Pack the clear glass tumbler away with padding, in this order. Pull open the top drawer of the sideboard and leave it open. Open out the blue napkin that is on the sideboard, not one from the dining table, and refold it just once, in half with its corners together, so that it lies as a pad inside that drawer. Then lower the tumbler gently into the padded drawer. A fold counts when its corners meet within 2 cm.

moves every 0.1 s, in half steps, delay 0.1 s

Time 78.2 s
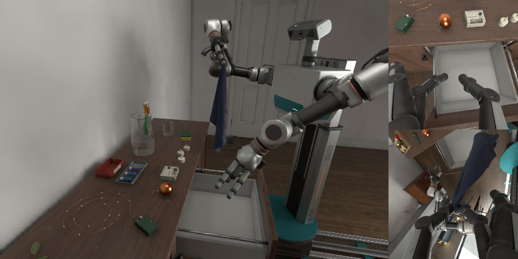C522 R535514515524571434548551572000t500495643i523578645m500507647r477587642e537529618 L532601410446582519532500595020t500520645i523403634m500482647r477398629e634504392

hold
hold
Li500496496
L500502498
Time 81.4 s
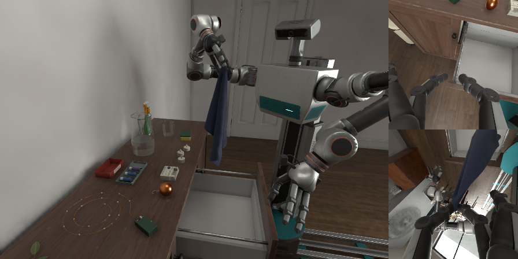C522 R531514480544571445522551583000t500495643i523578645m500507647r477587642e500529577 L563601378442582500500500600020t500520645i523397629m500482647r477398629e665504394

hold
hold
hold
hold
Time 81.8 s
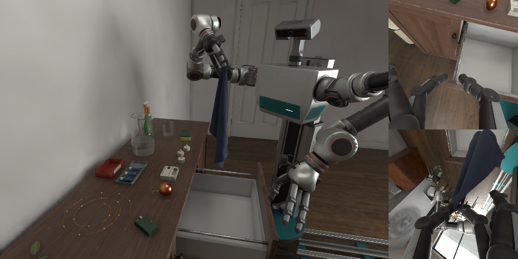C522 R531514480544571445522551583000t500495643i523578645m500507647r477587642e500529577 L563601378442582500500500600020t500520645i523397629m500482647r477398629e665504394

hold
hold
hold
hold
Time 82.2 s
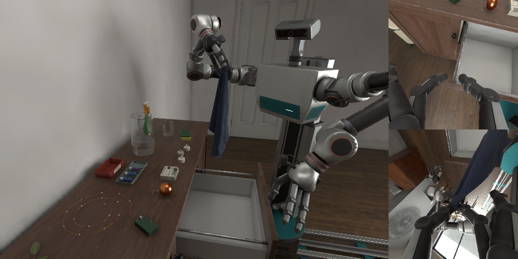C522 R531514480544571445522551583000t500495643i523578645m500507647r477587642e500529577 L563601378442582500500500600020t500520645i523397629m500482647r477398629e665504394

hold
hold
hold
hold
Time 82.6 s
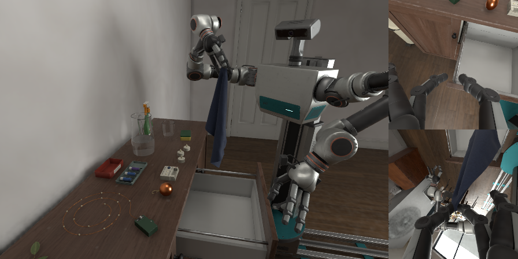C522 R531514480544571445522551583000t500495643i523578645m500507647r477587642e500529577 L563601378442582500500500600020t500520645i523397629m500482647r477398629e665504394

hold
hold
hold
hold
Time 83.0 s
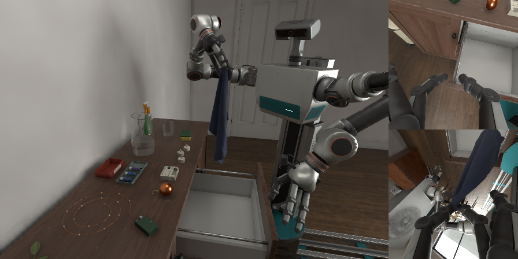C522 R531514480544571445522551583000t500495643i523578645m500507647r477587642e500529577 L563601378442582500500500600020t500520645i523397629m500482647r477398629e665504394

hold
hold
hold
hold
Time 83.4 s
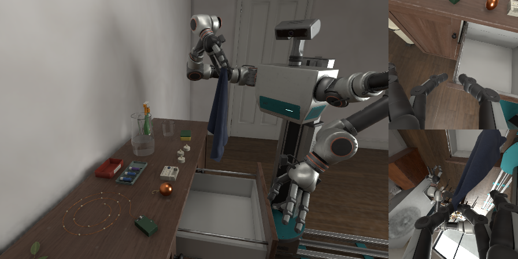C522 R531514480544571445522551583000t500495643i523578645m500507647r477587642e500529577 L563601378442582500500500600020t500520645i523397629m500482647r477398629e665504394

hold
hold
hold
hold
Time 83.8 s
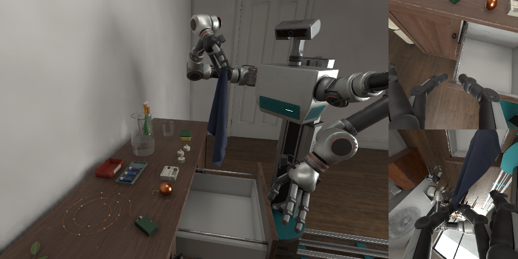C522 R531514480544571445522551583000t500495643i523578645m500507647r477587642e500529577 L563601378442582500500500600020t500520645i523397629m500482647r477398629e665504394

hold
hold
hold
hold
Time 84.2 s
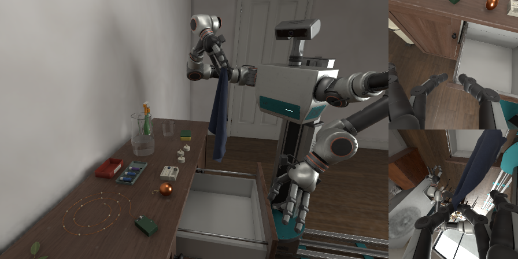C522 R531514480544571445522551583000t500495643i523578645m500507647r477587642e500529577 L563601378442582500500500600020t500520645i523397629m500482647r477398629e665504394

hold
hold
hold
hold
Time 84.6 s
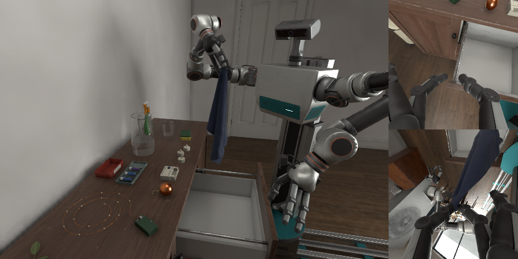C522 R531514480544571445522551583000t500495643i523578645m500507647r477587642e500529577 L563601378442582500500500600020t500520645i523397629m500482647r477398629e665504394

hold
hold
hold
hold
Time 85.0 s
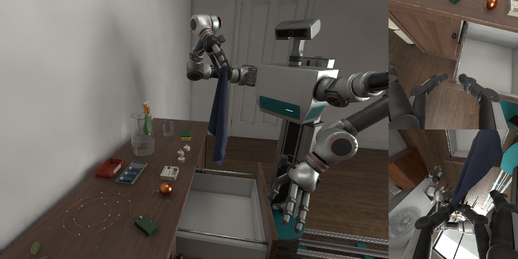C522 R531514480544571445522551583000t500495643i523578645m500507647r477587642e500529577 L563601378442582500500500600020t500520645i523397629m500482647r477398629e665504394

hold
hold
hold
hold
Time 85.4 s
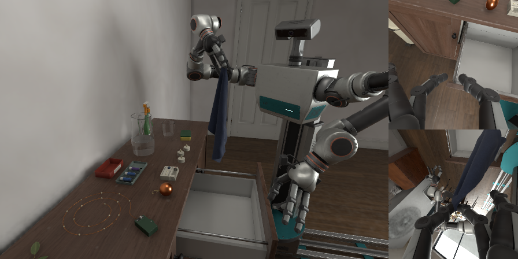C522 R531514480544571445522551583000t500495643i523578645m500507647r477587642e500529577 L563601378442582500500500600020t500520645i523397629m500482647r477398629e665504394

hold
hold
hold
hold
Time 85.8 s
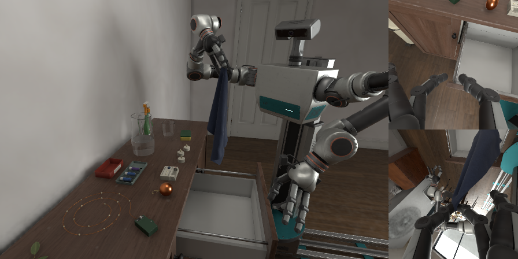C522 R531514480544571445522551583000t500495643i523578645m500507647r477587642e500529577 L563601378442582500500500600020t500520645i523397629m500482647r477398629e665504394

hold
hold
hold
hold
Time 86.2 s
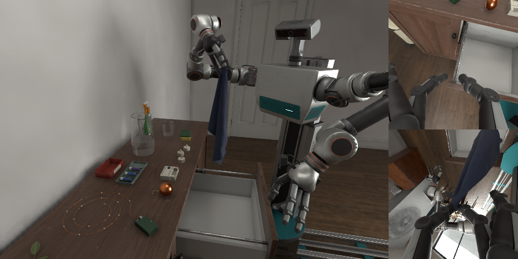C522 R531514480544571445522551583000t500495643i523578645m500507647r477587642e500529577 L563601378442582500500500600020t500520645i523397629m500482647r477398629e665504394

hold
hold
hold
hold
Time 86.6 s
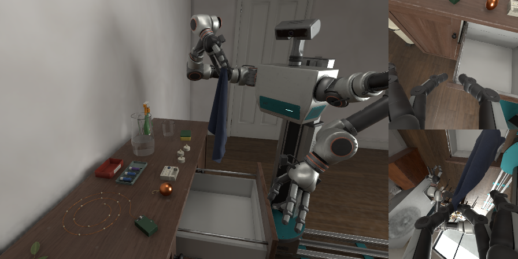C522 R531514480544571445522551583000t500495643i523578645m500507647r477587642e500529577 L563601378442582500500500600020t500520645i523397629m500482647r477398629e665504394

hold
hold
hold
hold
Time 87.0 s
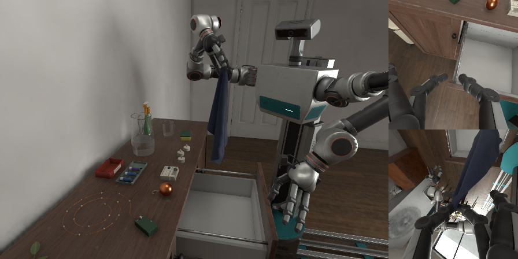C522 R531514480544571445522551583000t500495643i523578645m500507647r477587642e500529577 L563601378442582500500500600020t500520645i523397629m500482647r477398629e665504394

hold
hold
hold
hold
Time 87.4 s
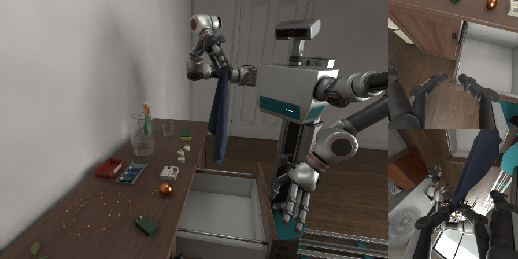C522 R531514480544571445522551583000t500495643i523578645m500507647r477587642e500529577 L563601378442582500500500600020t500520645i523397629m500482647r477398629e665504394

hold
hold
hold
hold
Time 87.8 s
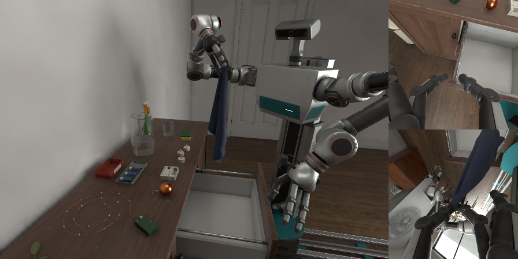C522 R531514480544571445522551583000t500495643i523578645m500507647r477587642e500529577 L563601378442582500500500600020t500520645i523397629m500482647r477398629e665504394

hold
hold
hold
hold
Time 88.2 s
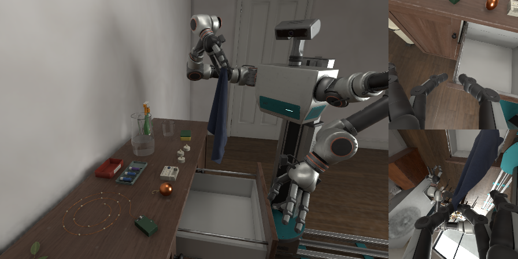C522 R531514480544571445522551583000t500495643i523578645m500507647r477587642e500529577 L563601378442582500500500600020t500520645i523397629m500482647r477398629e665504394

hold
hold
hold
hold
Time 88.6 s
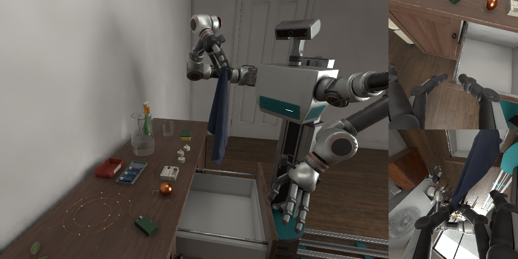C522 R531514480544571445522551583000t500495643i523578645m500507647r477587642e500529577 L563601378442582500500500600020t500520645i523397629m500482647r477398629e665504394

hold
hold
hold
hold
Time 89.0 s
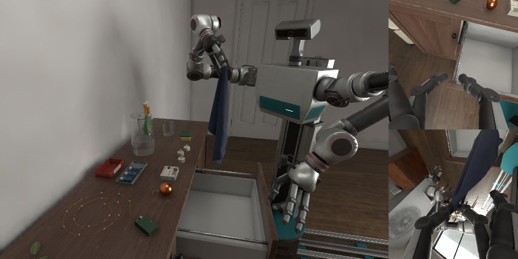C522 R531514480544571445522551583000t500495643i523578645m500507647r477587642e500529577 L563601378442582500500500600020t500520645i523397629m500482647r477398629e665504394

hold
hold
hold
hold
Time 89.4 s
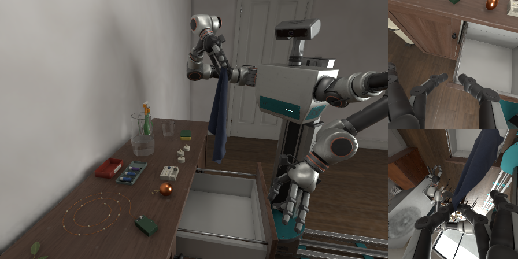C522 R531514480544571445522551583000t500495643i523578645m500507647r477587642e500529577 L563601378442582500500500600020t500520645i523397629m500482647r477398629e665504394

hold
hold
hold
hold
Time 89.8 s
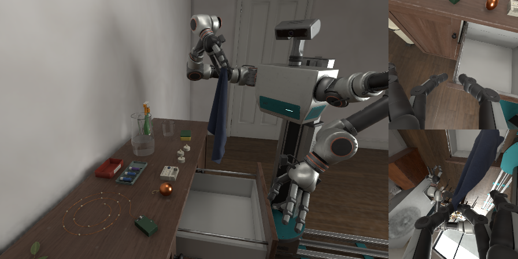C522 R531514480544571445522551583000t500495643i523578645m500507647r477587642e500529577 L563601378442582500500500600020t500520645i523397629m500482647r477398629e665504394

hold
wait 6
R500500500503514493500
R498500498504528487500
R496500501504532485500
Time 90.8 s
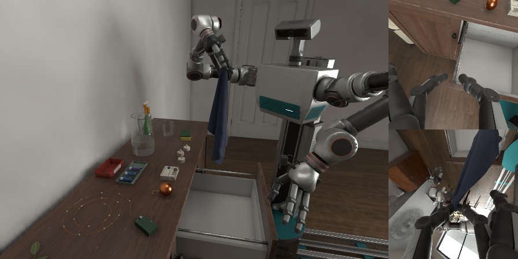C522 R531514480542570442533548581000t500496643i523578645m500507647r477587642e500529579 L563601378442582500500500600020t500520645i523397629m500482647r477398629e665504394

R498500500506532485500
R498500498506532485500
R498500498506532485500
R498500498504532485500
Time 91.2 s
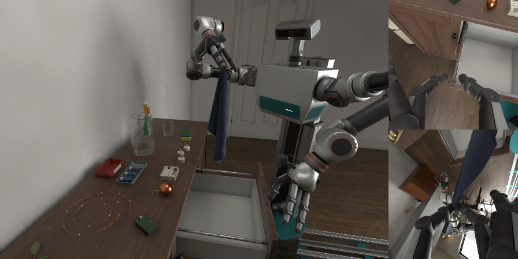C522 R531514479534568435557540572000t500496643i523578645m500507647r477587642e499529583 L563601378442582500500500600020t500520645i523397629m500482647r477398629e665504394

R496500499504532485500
R496500499506532485500e501486518
R498500498506532485500
R500500498506532485500
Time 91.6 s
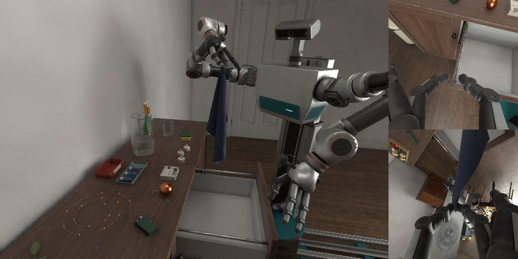C522 R530514479526567431577529557000t500496643i523578645m500507647r477587642e499526586 L563601378442582500500500600020t500520645i523397629m500482647r477398629e665504394

R498500498504532485500
R498500498504532485500
R498498498506532485500
R498498498506532485500
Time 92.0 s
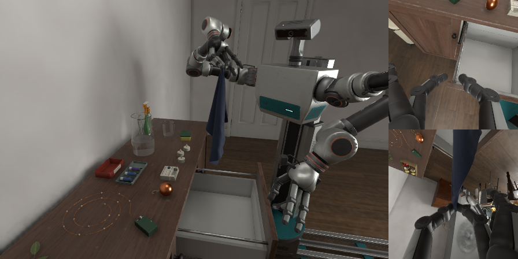C522 R529514478516568428591518537000t500496643i523578645m500507647r477587642e499524588 L563601378442582500500500600020t500520645i523397629m500482647r477398629e665504394

R497500496506532485500
R498500498506532485500
R500500498506532485500
R498500498504532485500
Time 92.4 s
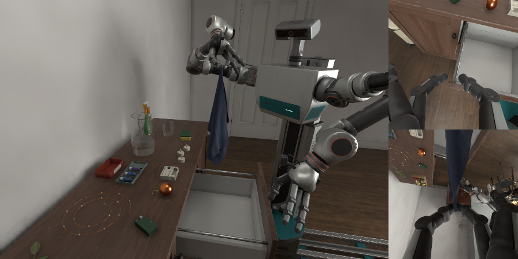C522 R528514478508569428598507517000t500496643i523578645m500507647r477587642e500522587 L563601378442582500500500600020t500520645i523397629m500482647r477398629e665504394

R497500496504532485500
R497500496504532485500
R498500498502532486500e504480499
R498498498498532486500
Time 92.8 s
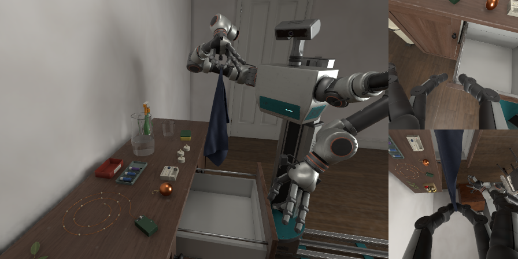C522 R527514477497571430599494490000t500495643i523578645m500507647r477587642e501517586 L563601378442582500500500600020t500520645i523397629m500482647r477398629e665504394

R498498498496532484500
R498500498496532484500
R498502498494532485500
R500500498494532487500
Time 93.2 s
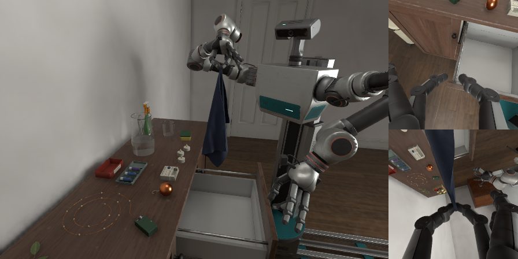C522 R527514477488569429592482467000t500495643i523578645m500507647r477587642e501516586 L563601378442582500500500600020t500520645i523397629m500482647r477398629e665504394

R498500498494532487500
R500500498494532485500
R500500498494532485500
R497500496494532485500
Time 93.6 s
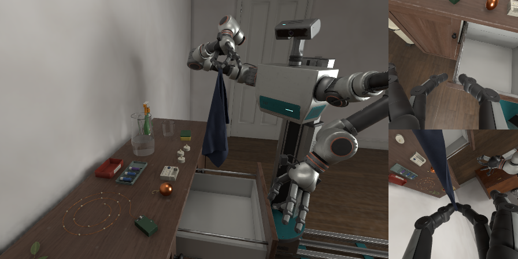C522 R526514476478568430579470446000t500495643i523578645m500507647r477587642e502514584 L563601378442582500500500600020t500520645i523397629m500482647r477398629e665504394

R497500496494532485500
R498500498494532487500
R498500498494532487500
R498500498494532485500
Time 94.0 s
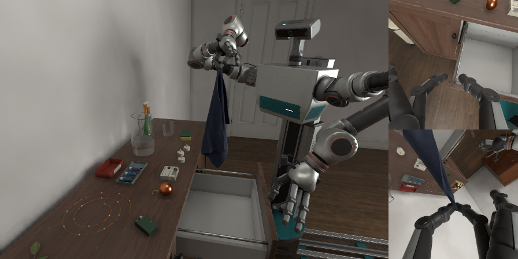C522 R525514476469568433560460431000t500495643i523578645m500507647r477587642e503512580 L563601378442582500500500600020t500520645i523397629m500482647r477398629e665504394

R497500496494532485500
R499500496496532484500e510480482
R499500496496532486500
R497498496494532487500
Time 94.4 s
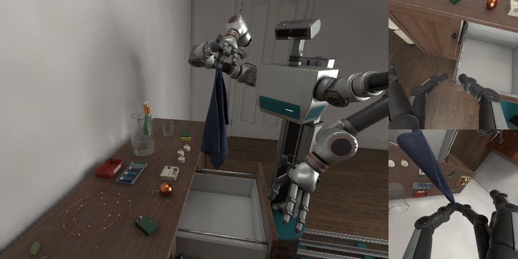C522 R525514475461569439537451421000t500495643i523578645m500507647r477587642e505509577 L563601378442582500500500600020t500520645i523397629m500482647r477398629e665504394

R497500496494532485500
R498500498494532485500
R498500498494532485500
R497498496494532487500
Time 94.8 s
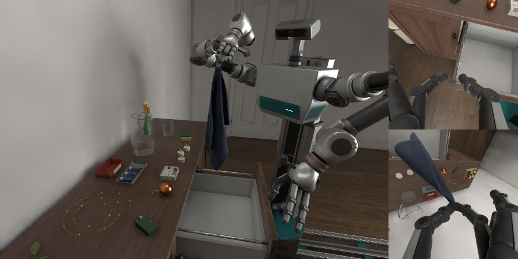C522 R524514475456571445514445418000t500495643i523578645m500508648r477587642e506507573 L563601378442582500500500600020t500520645i523397629m500482647r477398629e665504394

R497498496496530486500
R500500498497520492500
hold
R500500500500500500500
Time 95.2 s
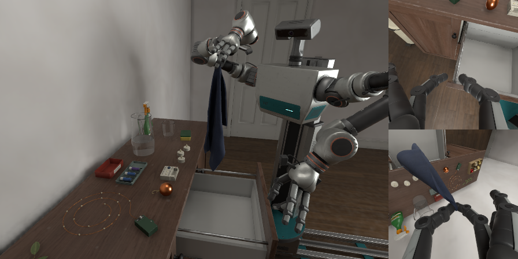C522 R524514474452573451495442419000t500495643i523578645m500508648r477587642e508505569 L563601378442582500500500600020t500520645i523397629m500482647r477398629e665504394

hold
hold
hold
L502498498
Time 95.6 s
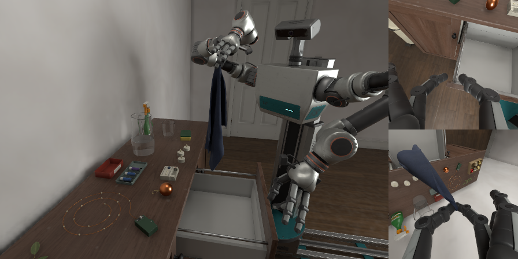C522 R524514474453573451495442419000t500495643i523578645m500508648r477587642e508505569 L563601378442582500500500600020t500520645i523397629m500482647r477398629e665504394

L507494493500498500500
L512488486498496502500
L519484481498496502500
L527478476498494502500
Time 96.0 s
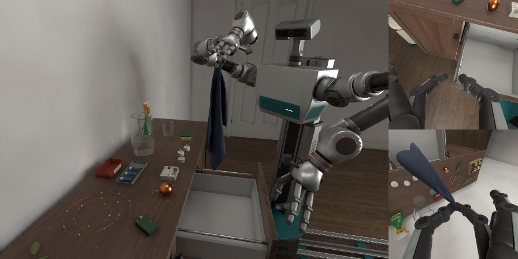C522 R524514474453573451495442419000t500495643i523578645m500508648r477587642e508505569 L565600376442581498498501600020t500520645i523397629m500482647r477398629e667504394

L532474471498492502500
L536474470501490504500
L540474472501490504500
L541474476501492506500e564522507
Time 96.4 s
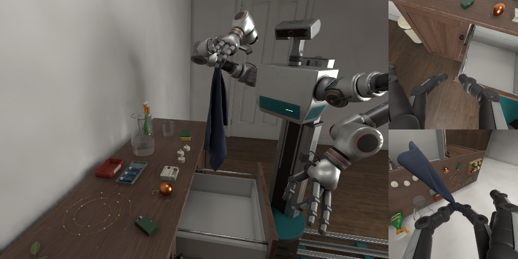C522 R524514474453573451495442419000t500495643i523578645m500508648r477587642e508505569 L572594370440580495492500600020t500520645i523397629m500482647r477398629e677504396

L540476482503492506500e566532507
L537480489505494507500e562538507
L532484497507496509500e560546507
L524488509509498509500e555556506
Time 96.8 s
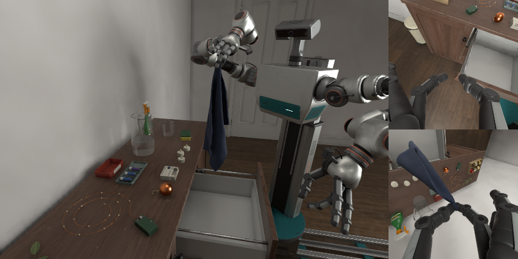C522 R524514474453573451495442419000t500495643i523578645m500508648r477587642e508505569 L580589367436576494487497599020t500520645i523397629m500482647r477398629e691511397

L511492523512502510500e545564504
L499494535512508512500e537568503
L486494544512512512500e524578499
L474490556514516512500e509582495
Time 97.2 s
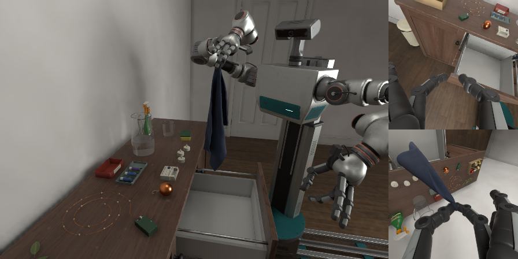C522 R524514474453573451495442419000t500495643i523578645m500508648r477587642e508505569 L581587374428570504492487599020t500520645i523397629m500482647r477398629e703528398

L461486566512522514500e495578491
L452480576510526515500e482580488
L446472585508530515500e470574486
L443466593506534515500e455564484
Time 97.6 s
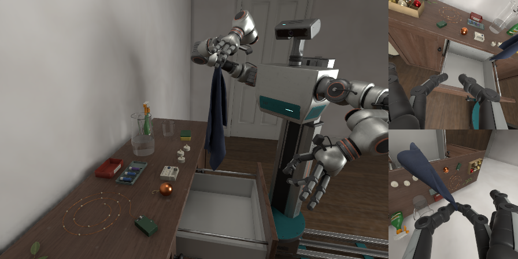C522 R524514474453573451495442419000t500495643i523578645m500508648r477587642e508505569 L571582391424561523512479597020t500520645i523397629m500482647r477398629e700545396

L443460597504536514500e447558483
L445456597500538514500e439544483
L452452598498538514500e435532483
L458450597496538513500e433522484
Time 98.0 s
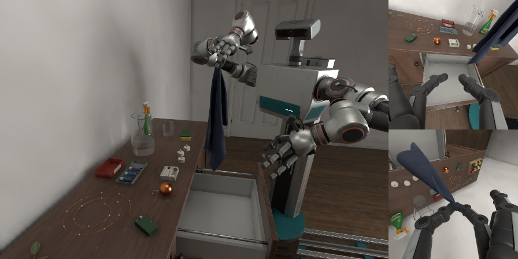C522 R524514474453573451495442419000t500495643i523578645m500508648r477587642e508505569 L560572413427553544541482590020t500520645i523397629m500482647r477398629e687555392

L465452594494536511500e431514486
L472454587491534509500e435506487
L479458580491532509500e440496489
L486464573491530509500e446494492
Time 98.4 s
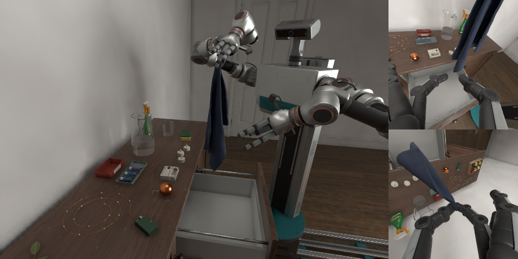C522 R524514474453573451495442419000t500495643i523578645m500508648r477587642e508505569 L553562433437551558564491577020t500520645i523397629m500482647r477398629e672556389

L491470562493526507500e453494495
L495474551493520505500e461492496
L498480539492516503500e469490496
L498486529494512503500e479490497
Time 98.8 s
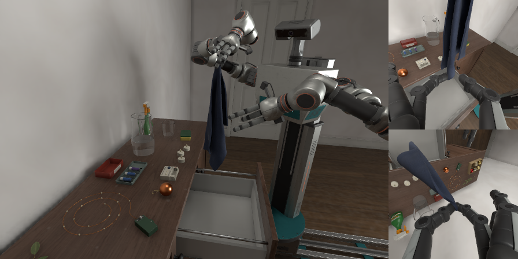C522 R524514474453573451495442419000t500495643i523578645m500508648r477587642e508505569 L552557443444552564574498567020t500520645i523397629m500482647r477398629e665555389

L498492516498508502500e484498500
Le492504501
L500500500
hold
